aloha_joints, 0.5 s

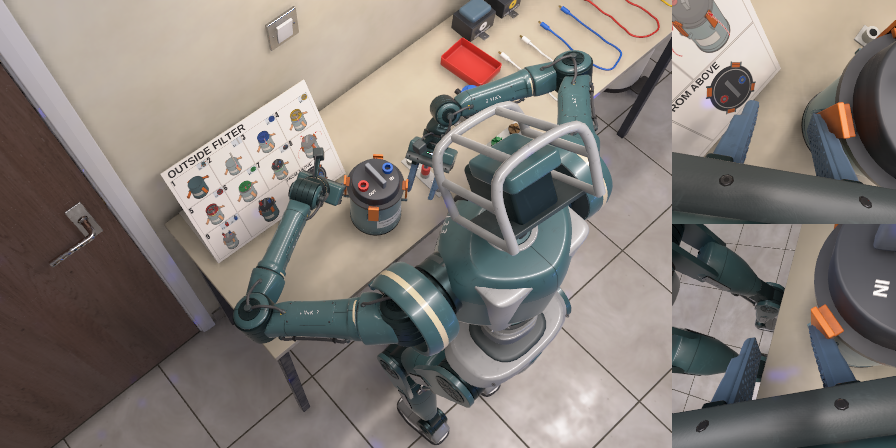R joints 71 54 -88 119 -72 60 -59, 318 -84 142, -28 58 -77, 91 41 -2, 47. L joints 64 44 -78 108 -109 52 -3, 485 65 134, 29 -54 -79, -90 -44 -3, 47. Torso joints 429. Base. Camera -220 553 1655, 36 -25 -90, -65 -76 -5
[1.122, 0.771, -1.353, 1.878, -1.898, 0.911, -0.057, 0.43, 1.236, 0.942, -1.534, 2.085, -1.264, 1.053, -1.022, 0.43, 0.429, 0.000, 0.000, 0.000]

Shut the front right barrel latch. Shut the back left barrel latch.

[1.126, 0.779, -1.340, 1.853, -1.824, 0.905, -0.127, 0.45, 1.233, 0.996, -1.532, 2.141, -1.286, 1.030, -1.003, 0.45, 0.429, 0.000, 0.000, 0.000]
